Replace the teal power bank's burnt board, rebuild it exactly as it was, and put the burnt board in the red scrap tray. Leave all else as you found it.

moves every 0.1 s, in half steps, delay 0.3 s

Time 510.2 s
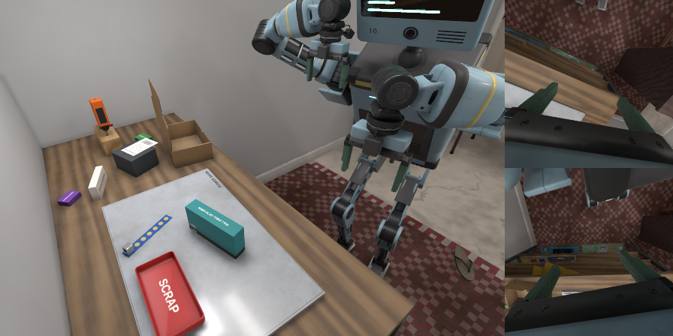C535 R560577477500600501574501433110e514549532 L568603378500600500574500433110e644559374

hold
R500496500e494510487 L500494500
R502482502e484522464 L500480500e497504496
R502466502e481520450 L500464500e495500497
R500454500e491500459 L500454500e496486501
R500448500e501476480 L500446500498500500500e495476505
R502454502e506462497 L500452502e497474505
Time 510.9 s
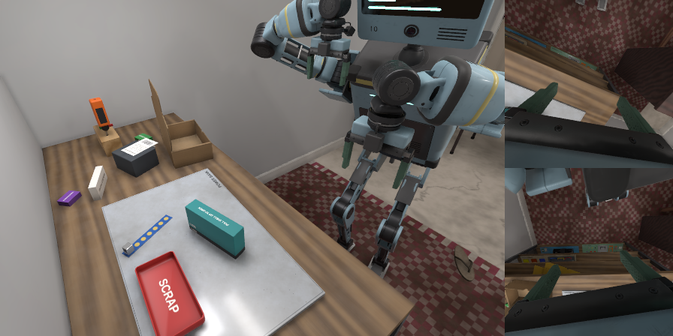C535 R560573477500600500574500433110e512552526 L568599378500600500574500433110e643559374

R502456502498500502500e505458503 L500456502e497472505
R500456500e505456505 L500456500e499468506
R500456498e505454507 L500456498e499464506
R500458498e505456507 L500458500e499464508
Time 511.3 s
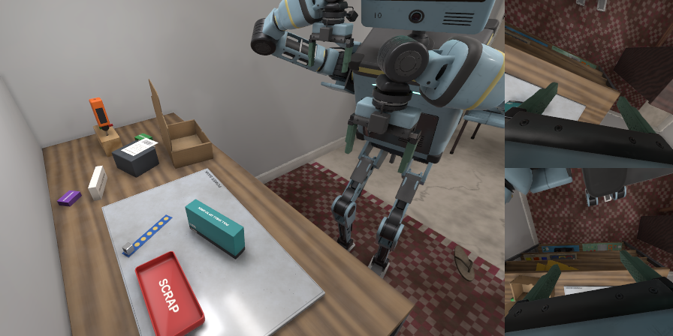C535 R560562477499600500574501432110e512545523 L568588378500600499574500433110e642553375

R498462500e505460507 L500462500e499468508
R498474498502500498500e504466510 L500476500e499476506
Re499484508 L498496498502500500500
R498500498 L498506498
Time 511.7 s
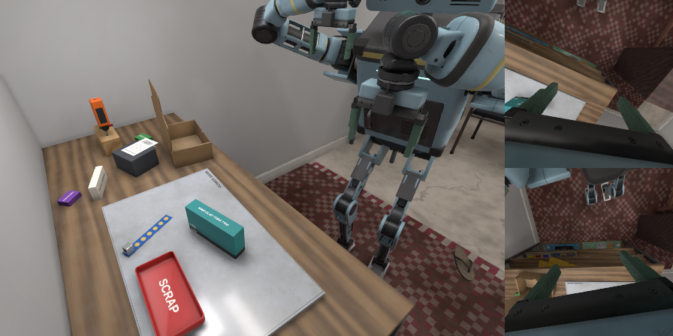C535 R560553477499600500574501432110e514536525 L568578378500600499574500433110e642545377

hold
hold
hold
hold
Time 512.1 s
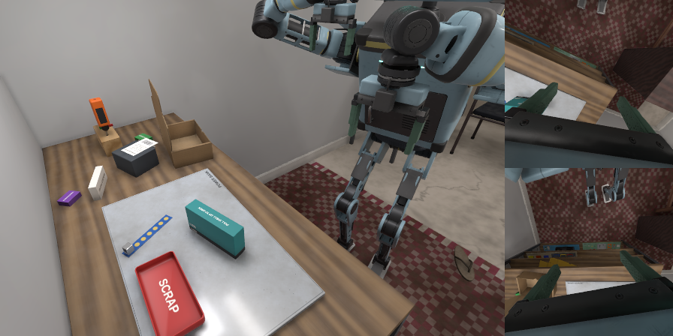C535 R560552477500600501574500432110e514534526 L568579378501600501574500433110e642545377

B505502498
B514506495
B526511491
B538515487
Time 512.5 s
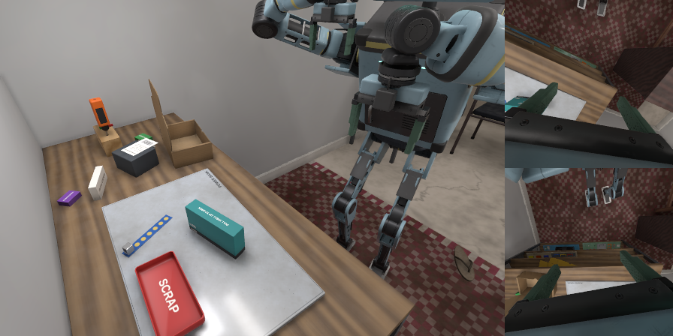C535 R560552477500600500574500432110e513534525 L568578378500600500574500433110e641544376

B547519484
B553522482
B557523480
B560524479
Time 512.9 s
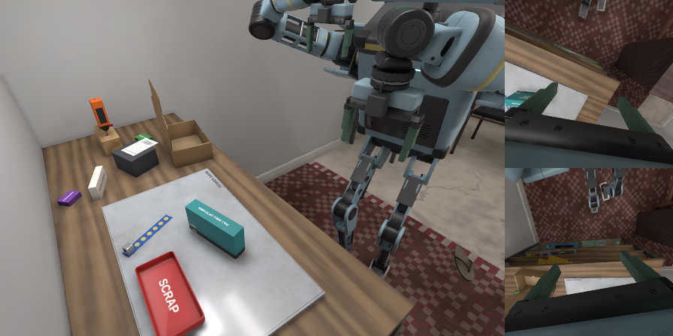C535 R553552465500600500571500430110e509534515 L557578366500600500571500430110e631544362

B559523479
B555522481
B549520483
B541517486
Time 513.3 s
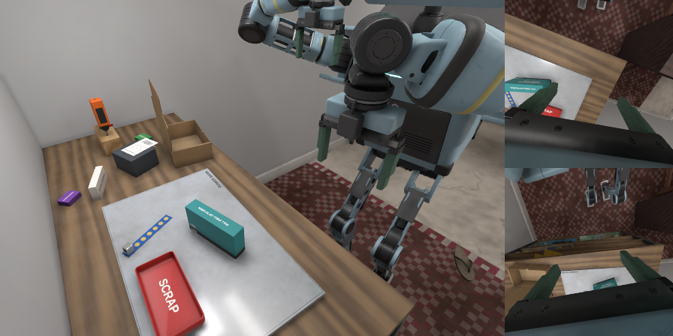C535 R541552445500600500567500425110e500534499 L539578346500600500567500426110e613544338

B531512489
B519508493
hold
B501500499
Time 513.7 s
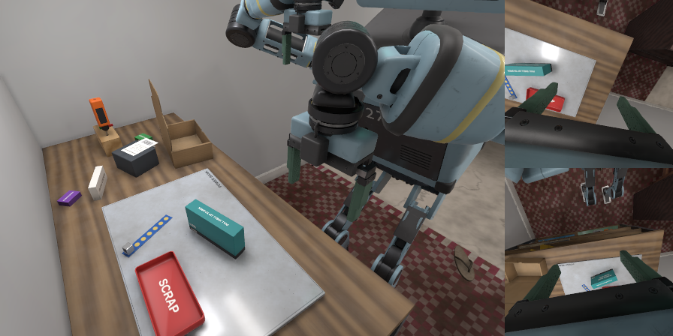C535 R532552431500600501563500423110e493534487 L525579332500600501564500423110e599544321

hold
B502501499
L497502496 B504502499
B505502499
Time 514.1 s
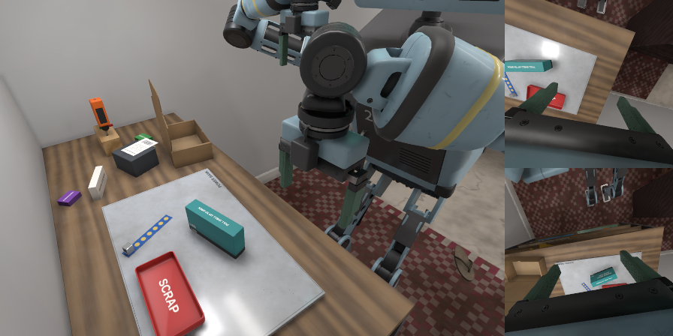C535 R531552431500600500563500422110e492534486 L524578332500600500563500422110e597544320

B505502499
B505503498
B506503498
B507503497
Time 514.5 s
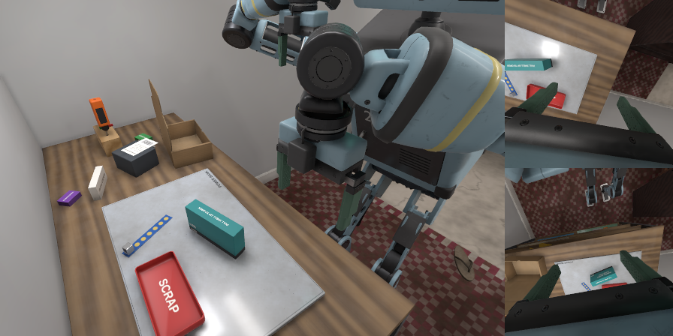C535 R530552429500600500563500422110e491534484 L523578330500600500563500422110e596544318

B508503497
B508503497
B509503497
B509504497
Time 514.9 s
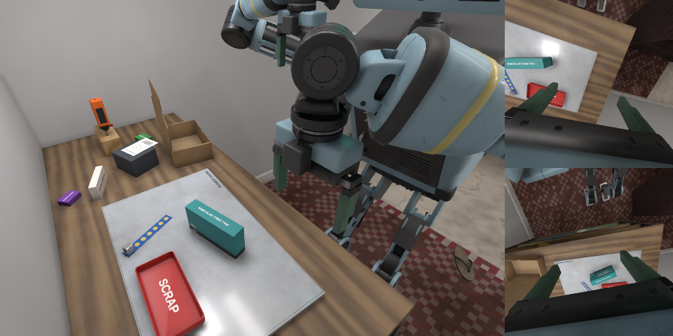C535 R528552427500600500562500422110e490534483 L520578328500600500562500422110e593544316

B509504497
B509504497
B510504497
B510504496
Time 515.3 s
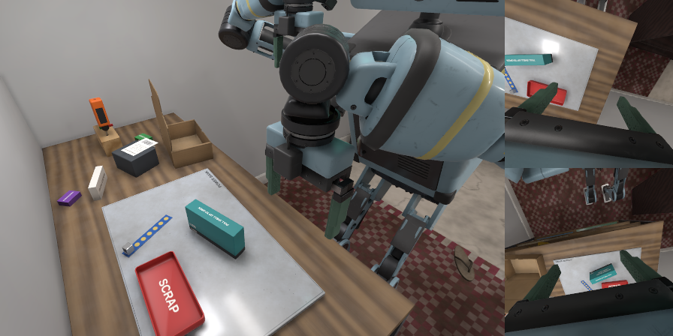C535 R526552424500600500561500421110e489534480 L517578325500600500562500421110e590544312

B510504496
B510505496
B510505497
B510504497
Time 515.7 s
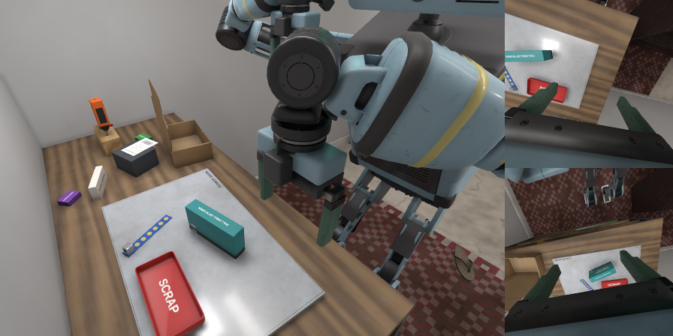C535 R524552421500600500560500420110e487534478 L514578322500600500561500421110e586544309

B510504497
B509504497
B509503497
R502500500 B509503497
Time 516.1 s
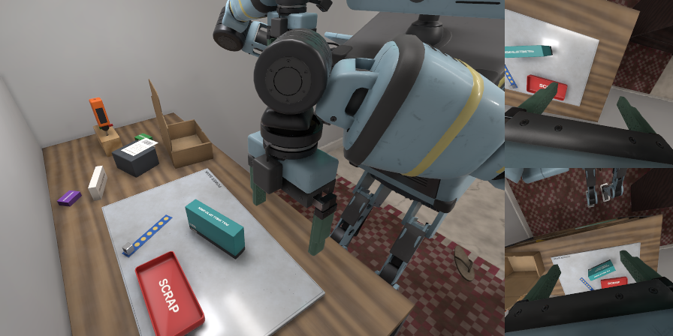C535 R521552418500600500560500420110e485534475 L511578319500600500560500420110e583544305

B508503497
B507503497
B506503498
B506503498
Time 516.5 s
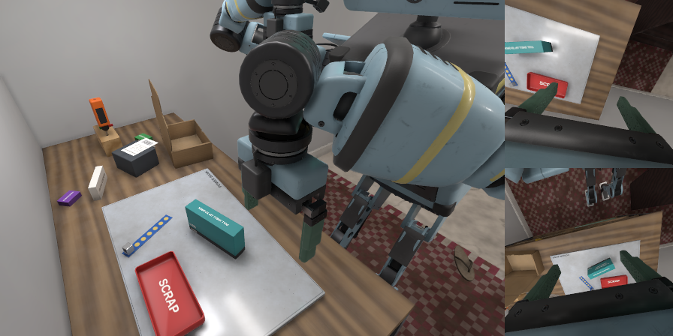C535 R519552415500600500559500419110e483534472 L507578317500600500559500419110e580544302

B505502498
B505502498
B504502499
B503501499
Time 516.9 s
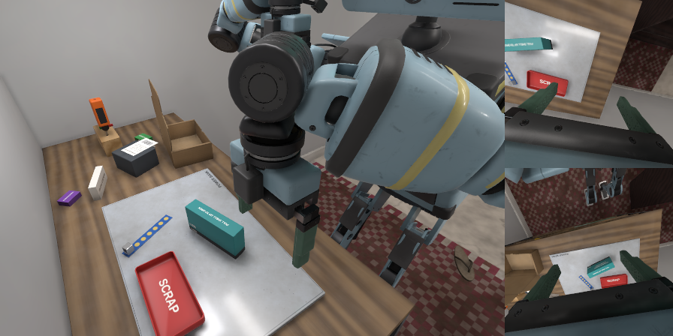C535 R518552413500600500558500419110e482534471 L505578315500600500559500419110e578544299

hold
hold
hold
hold
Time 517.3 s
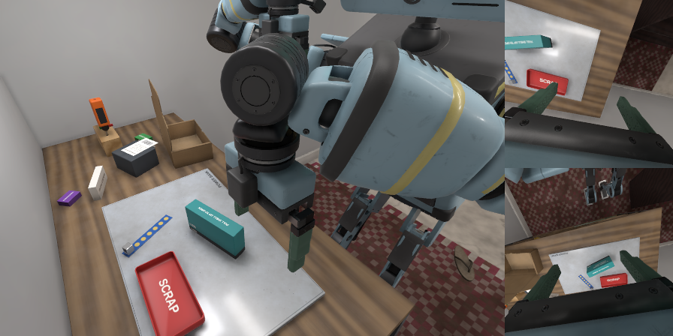C535 R517552412500600500558500419110e482534470 L504578314500600500558500419110e576544298

hold
hold
hold
hold
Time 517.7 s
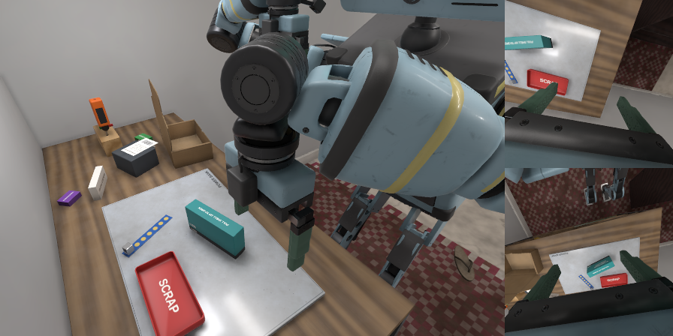C535 R517552413500600500558500419110e482534470 L504578314500600500558500419110e577544298

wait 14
R481510495499508496460e501502516 L489506520502486500460e491494508
R458522489501520492460e504504532 L477514545506470499460e482488523
R429534486500532488461e508502545 L458522574510450500465
R405544480500542486500e506508546 L446528597512434500500
R392552476499546484500e499522529 L440532610514426500500
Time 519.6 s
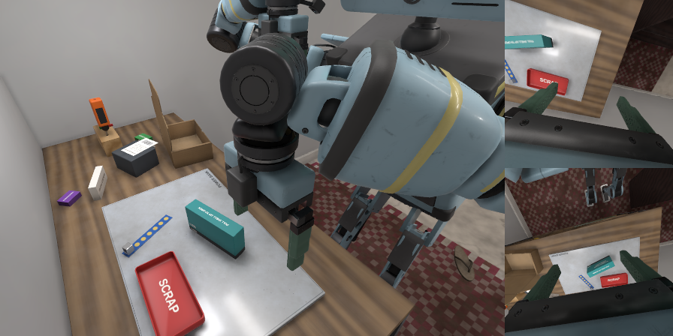C535 R515553412502600500555499416100e482534473 L503579317500600502564501423096e575543301

R388554473499548482500 L438532612514422500500
R386558473499552482500 L438538612516418499500
R388560473499552482500 L438540608514418502500
R392568472499554482500 L441550602514416502500
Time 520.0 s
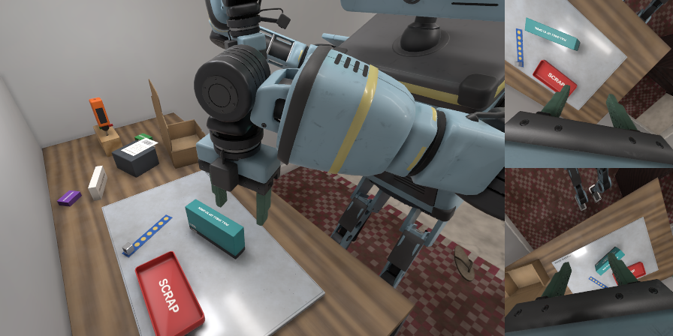C535 R495563408514599498526495404068e482538479 L492585338498599510593506463068e564546313

R400576473499554480500e489534486 L445556593516418501500
R412586475496550476500e492534487 L452564584523426506500
R425590477494544475500e489546482 L454572577531434513500
R441596478491534471500e491556483 L456580564536440520500
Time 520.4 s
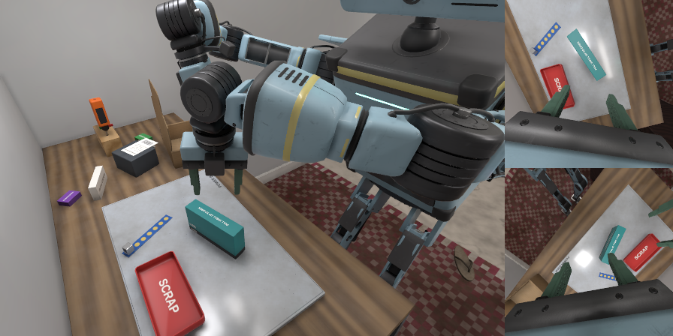C535 R471576402526596490487493401068e479546477 L479595361490598517597506523068e556551327

R454602480486526466500 L463586553536446522500
R465600484484522466500 L472566535530460519500
R473604486484520466500 L484550523520472513500
R480604487484520468500 L493526509511486506500
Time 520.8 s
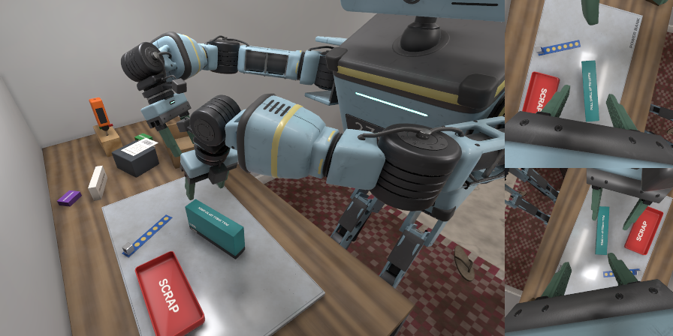C535 R457596397541588476458495410068e477557473 L469611376470591529575504567068e555564326

R484598491487518470500
R489578494490514477500 L500500498
R493552495493510485500
R497526496497506492500
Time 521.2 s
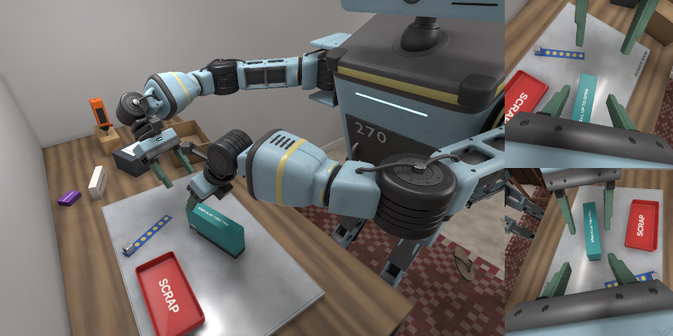C535 R451618394556572459443498418068e477573467 L466619381457584534562500579068e557570325

hold
hold
hold
hold
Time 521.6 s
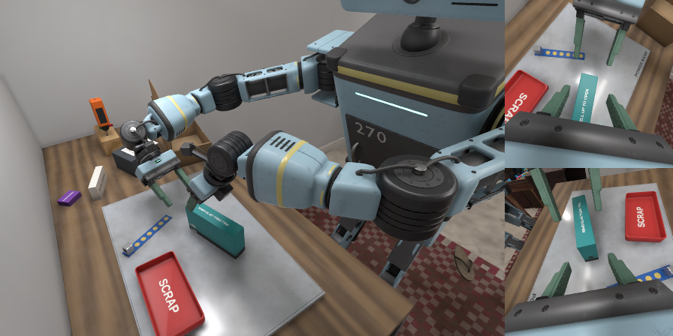C535 R450627394560564453438500421068e478578464 L466619381457584534562500579068e557570325

R502516498500500500490 L491512506
R505534495 L480524512
R509550492 L476536516
R509552492498498500500 L478538514
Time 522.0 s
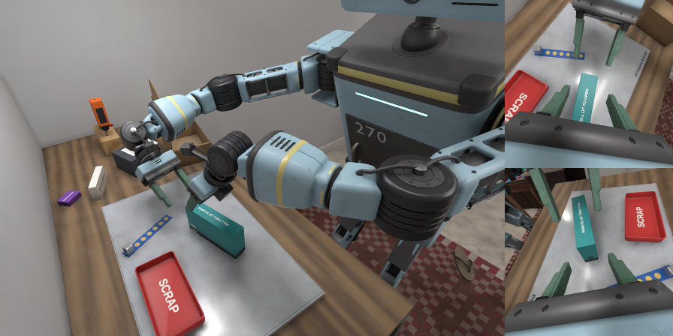C535 R450628393560564453438500421063e478578463 L465620381457584534562500579068e556570326

R509546494 L487546508
R507536495 L494552501
R504520497 L498548498
R502508500 L500540500500498502500
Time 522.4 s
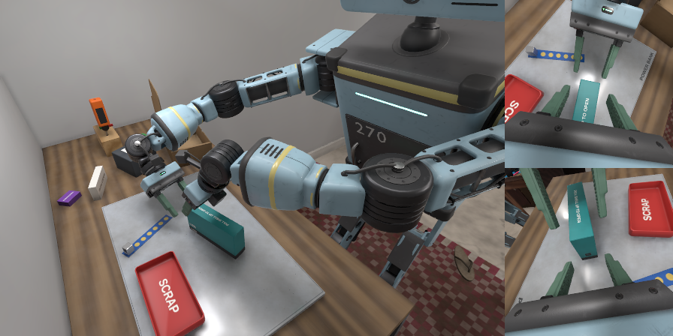C535 R452639392561564453439499421058e479583461 L461629384458584534562499578068e554575333

L500522500
hold
hold
L500500500500500500460
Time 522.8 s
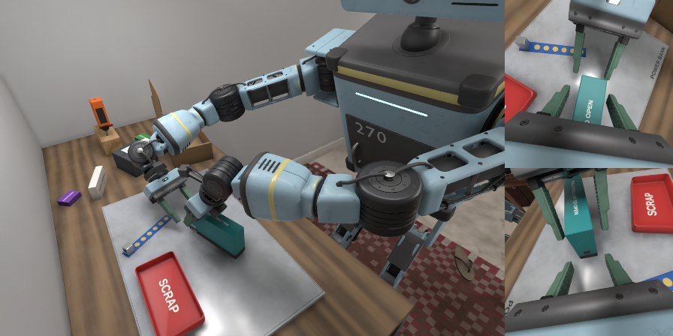C535 R452641391561564452439499421058e480585460 L461637384457584534561500579068e554579335

L500500500500500500460
L500500500500500500467
hold
hold
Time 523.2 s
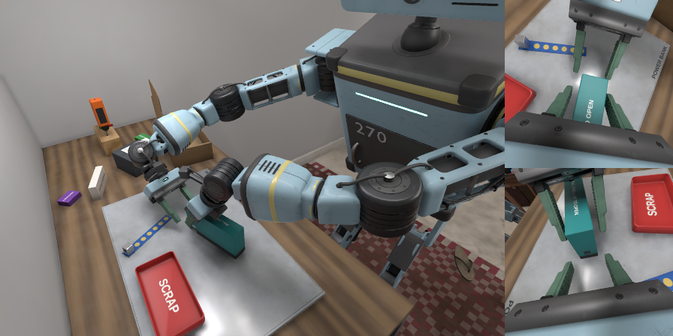C535 R452641392561564453439499421058e480585460 L461637384457584534561500579045e555579335

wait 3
R505508495 L502496498500500502500
R512514490 L504490497503500506500
R516518487 L504488497505500507500
R516518487 L504488497505500507500
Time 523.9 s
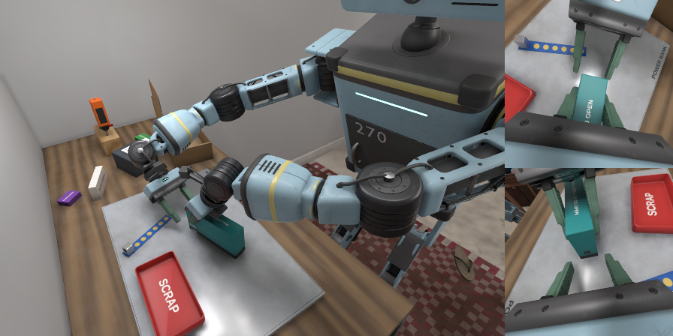C535 R452642391560564452439499421058e480585460 L461637384456583534561500579039e555579334

R516518487500500498500
R514516489 L502496500
hold
R504506499
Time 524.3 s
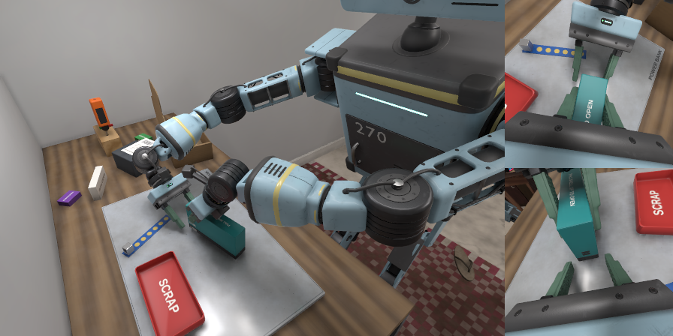C535 R456645389561564453439500421058e480587460 L461635383453580536561501579039e556580330

R502506500
R502506500500500502469
hold
hold
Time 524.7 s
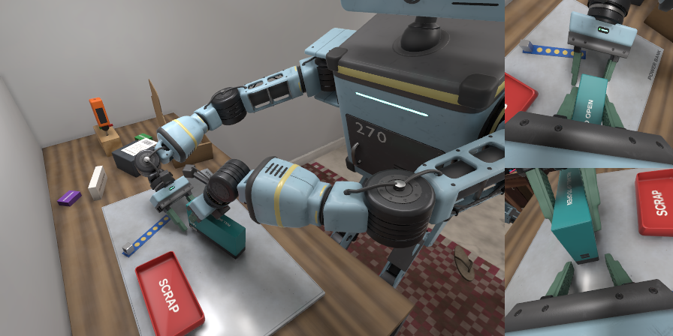C535 R457646388561563452439500421058e480588459 L462635383452580536561501579039e556580330

hold
hold
hold
hold
hold
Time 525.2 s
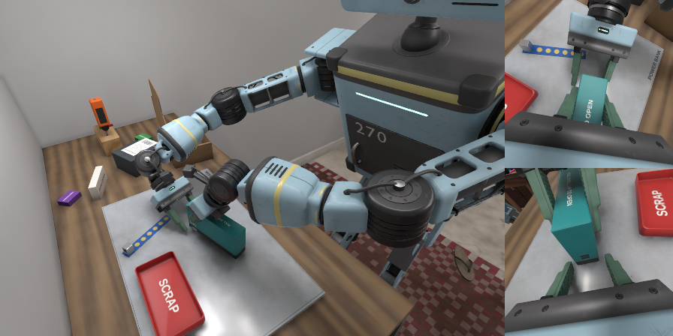C535 R457646388561563452438500421053e480587460 L462635383452580536561501579039e556580330

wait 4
R498512500 L500490498
R498516500 L500480498
R498520500 L502474498
R498524500 L502478498
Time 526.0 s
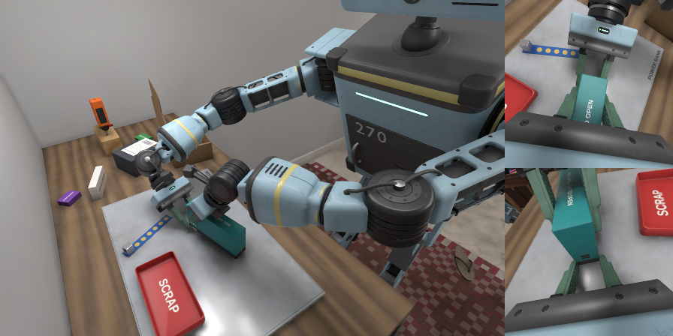C535 R457646388561563452439500421038e480587460 L462635383452580536561501579039e556579330

R498520500 L500472498
R498514500 L500464498
R498510500 L499446496
R498506500 L501432496
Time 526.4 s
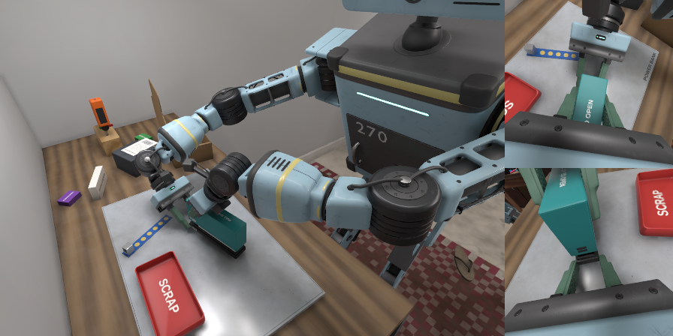C535 R457646388561563452439500421038e481588459 L463629383452580536561501579039e556576328

L503438495
L502454498
L500476500
hold
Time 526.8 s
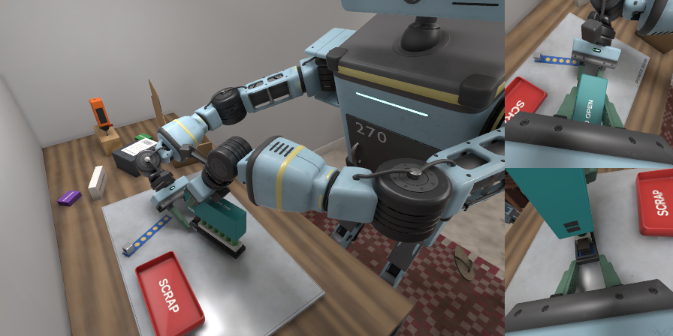C535 R457646388561563452439500421038e480588460 L463617382452580536561501579039e556569325

L500502500
hold
hold
hold
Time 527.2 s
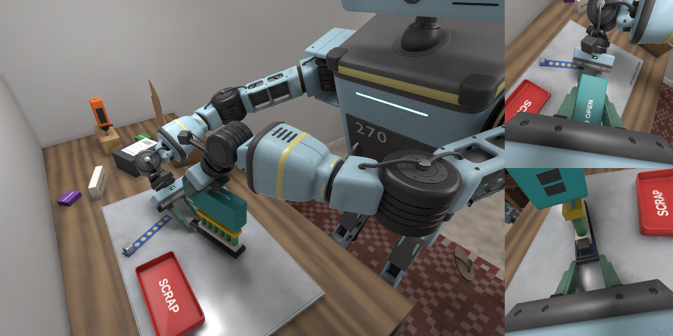C535 R457646388561563452439500421038e480588460 L463612382452580536561501579039e556568325

hold
hold
L498502498
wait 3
R500500500500500500500
hold
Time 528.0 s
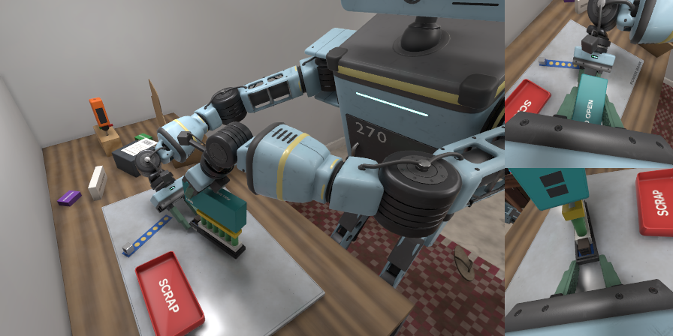C535 R457646388561563452439500421038e480588460 L463612382452580536561501579039e556568325

hold
hold
R500500500500500500505 L508502478500496500500
L520504454500492498500
L533508423499486496500
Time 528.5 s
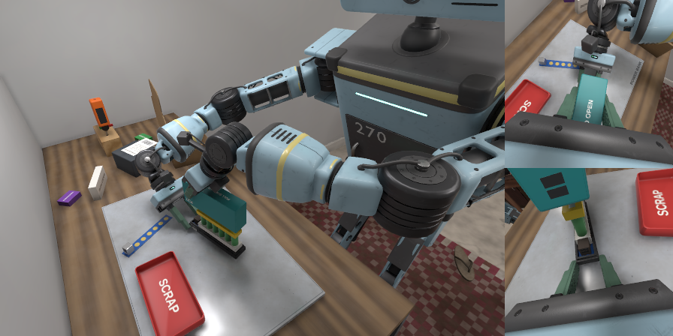C535 R457646388561563452439500421038e480588460 L463613382452580536561501579039e556568325

R498502500500500502500 L542510405499480496500
R498502500508500513500 L547510394499478496500
R496502503519500525500 L547510394497478496500
R496504503527500536500 L547510394497478496500
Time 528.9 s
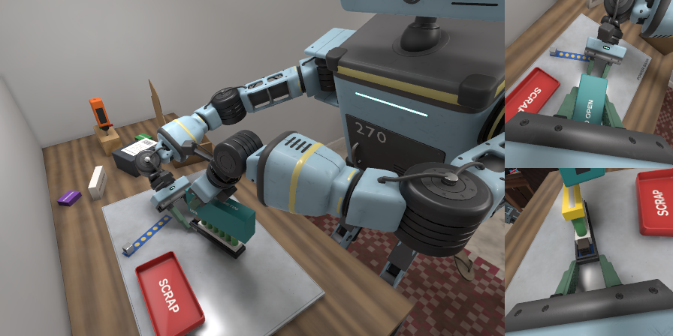C535 R457646388561563452439500421039e480588460 L469614367450581531553500585039e563567312

R494506503532500541500 L547514396497478496500
R494504503534500545500 L541528408499480496500
R494504503534500545500 L532548427499484496500e541512467
R496504503531498539500 L517568460
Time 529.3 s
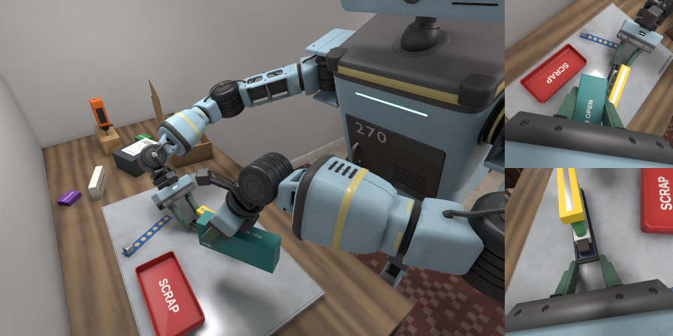C535 R457646388545582464438500421040e479581465 L479616345448583521538500593039e576567297

R498504502527498536500 L506580487
R498506500521498529500 L500580500
R500504500516500522500 L498568500
R500502500510500512500 L500546500500498500500
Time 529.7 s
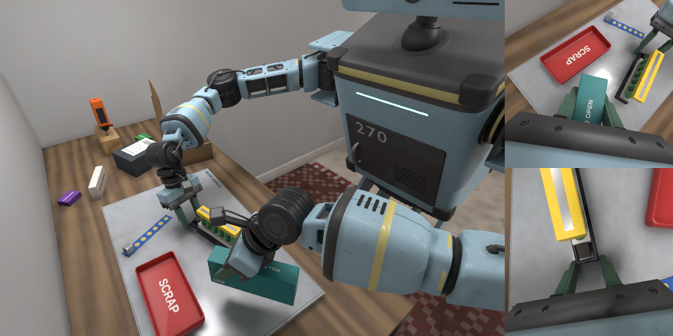C535 R456647389519597484438500421039e477573464 L484630335448584517531500595039e582573293

L500526500
L500510500
L500504500500500500523
hold
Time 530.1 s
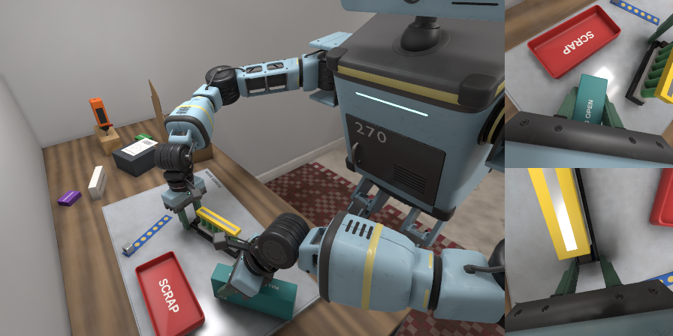C535 R456648389510599492438500421039e477571462 L484640335448584517531500595039e581578294

L500502500
hold
hold
hold
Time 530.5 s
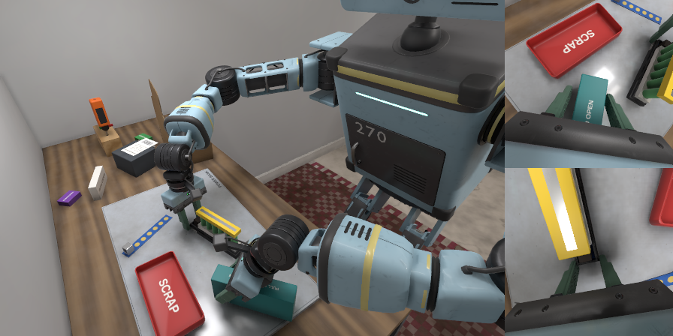C535 R456648389510599492438500421039e477571462 L484641335448584517531500595062e581579294

hold
hold
L502498500
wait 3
R500500500502500502518 L500472502
R500498500500500500500 L500444502
R495490505493500493500 L500430500e500458490
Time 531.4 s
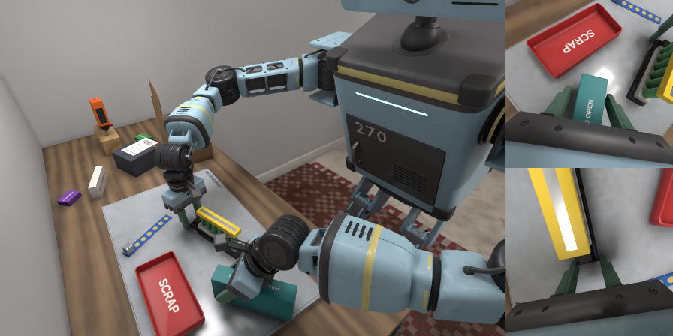C535 R456648389510599492438500421039e477571462 L484641335448584517531500595062e581579294

R486480511484500480475 L499438504500502500484
R480464516473500464500 L490460536500510500500
R479448518465500453500 L480482572500518502500
R484434513463500452500 L473496600500526502500
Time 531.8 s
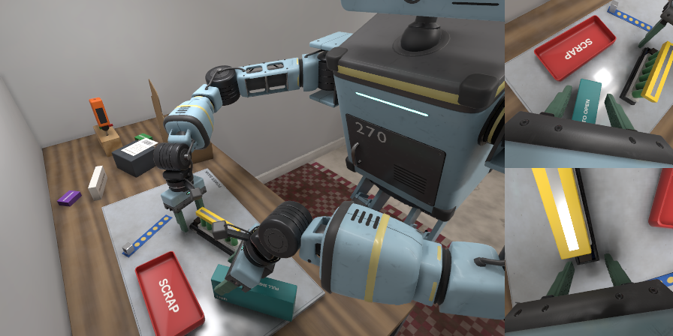C535 R455646389515598488438500421057e477572464 L484629335448584517531500595061e581572292

R493426505464500456500 L469498611500528502500
R500434500471500464500 L469496613500530502500
R502454500481500475500 L472496608500528502500
R502476498492500487500 L478496585500522502500
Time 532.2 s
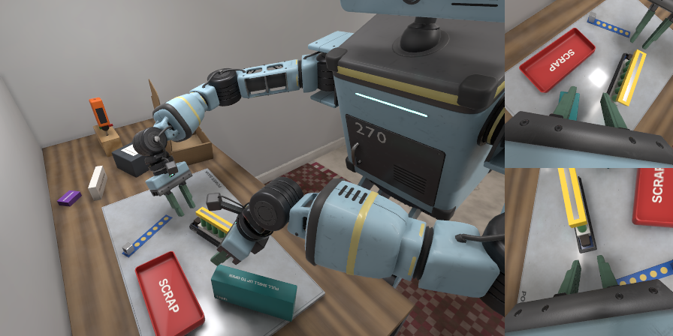C535 R451634392544583465438500421031e478575467 L480625351450583525544500590046e572572301

R500492500497500496500 L484498560502516502500
L493498528
hold
hold
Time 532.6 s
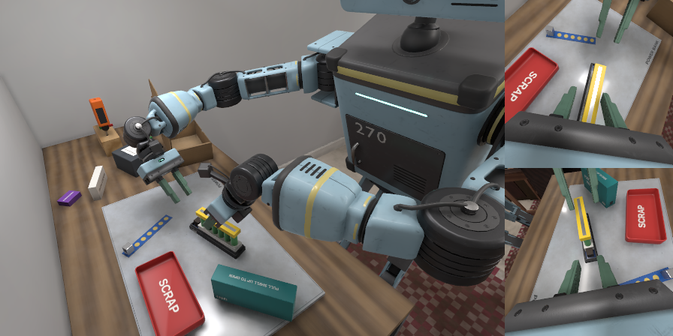C535 R451625392556570456438500421031e478576467 L474625372454582534560501580046e564574312

hold
hold
L498514500
L498528500
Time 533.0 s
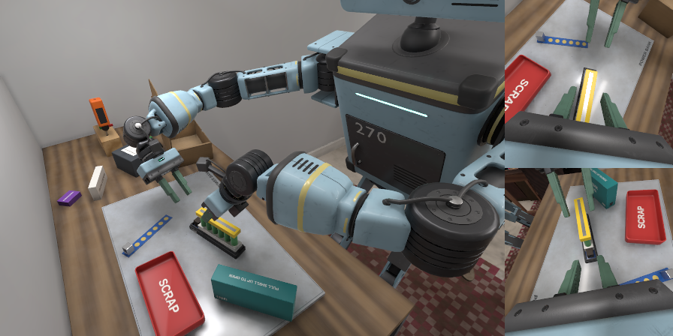C535 R452625392556570456438500421031e478576467 L474624374455582535562500579046e563574313

L498536500
L498530500e499508504
Re500492498 L500518500500498500500
hold
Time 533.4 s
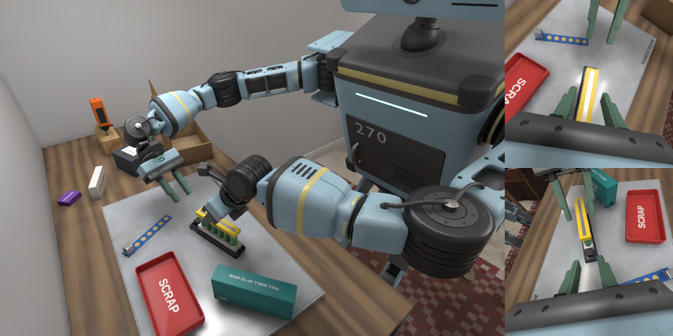C535 R452625392556570456438500421031e478576467 L473629374455582535562500579046e563576314

hold
hold
hold
L500500500500500500472
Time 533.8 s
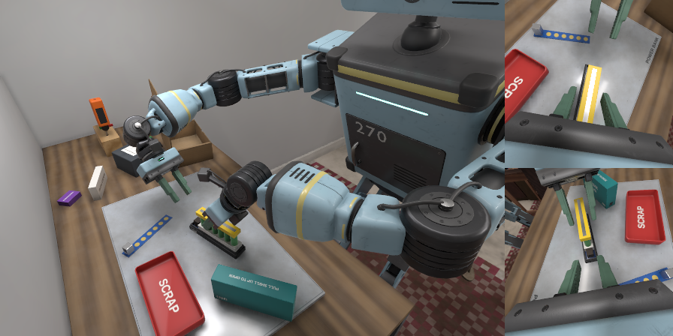C535 R452625392556570456439500421031e478575466 L473631374454582535561500579046e563576314

hold
hold
hold
hold
